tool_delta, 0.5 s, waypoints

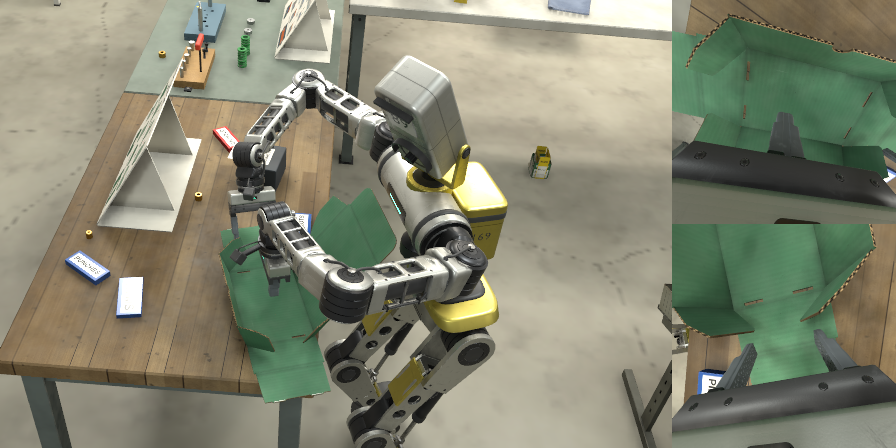R -109 1299 1467, 11 91 -40, -96 0 -27, 80. L -50 1252 1241, 1 100 0, -27 0 96, 0. Base. Camera 2199, 5 65 76, 100 -7 0

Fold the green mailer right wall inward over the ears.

R500500500500500500500 L501500572499500500500 B500500500
